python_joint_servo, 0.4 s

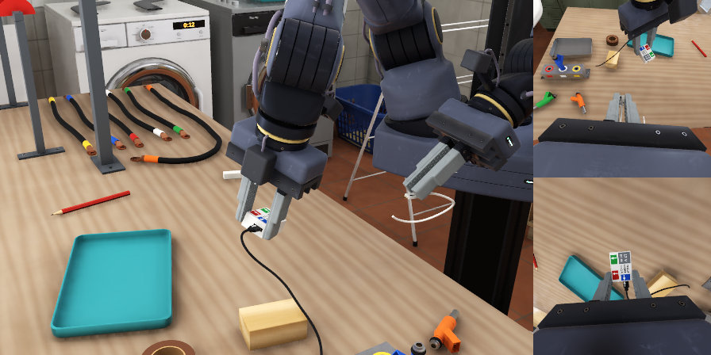R joints -2 48 -2 72 -37 67 31, 576 -283 98, -3 -26 -97, 24 94 -26, 35. L joints -51 44 -24 116 -32 -18 21, 477 -102 135, 54 -55 -64, -71 -71 0, 9. Torso joints 495. Camera 1181 -25 456, -84 -34 -41, -38 93 0
right.servo_j([-0.028, 0.831, -0.042, 1.262, -0.640, 1.166, 0.547])
right.gripper.move(0.035)
left.servo_j([-0.886, 0.762, -0.413, 2.022, -0.561, -0.321, 0.374])
left.gripper.move(0.009)
torso.move(0.495)

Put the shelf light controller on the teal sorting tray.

right.servo_j([-0.112, 0.836, -0.190, 1.264, -0.525, 1.127, 1.188])
right.gripper.move(0.000)
left.servo_j([-1.028, 0.776, -0.494, 2.087, -0.421, -0.373, 0.345])
left.gripper.move(0.000)
